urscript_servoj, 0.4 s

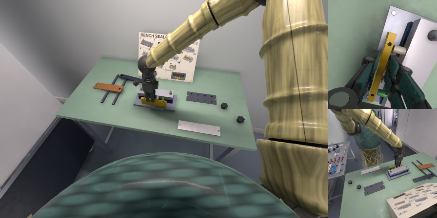R joints 119 11 44 107 -67 -47 -1, 657 46 85, 0 1 -100, 97 -24 -1, 21. Torso joints 715. Base. Head -3 54. Camera 123 -4 694, 59 -3 -81, -5 -100 0
servoj([2.0789, 0.1947, 0.7721, 1.8754, -1.1615, -0.8209, -0.0234])
rq_move(208)
set_torso([0.715])
set_base([0.000, 0.000, 0.0000])
set_head([-0.0549, 0.9404])

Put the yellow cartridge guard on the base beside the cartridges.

servoj([2.0968, 0.2085, 0.7950, 1.8798, -1.1450, -0.8507, -0.0320])
rq_move(207)
set_torso([0.716])
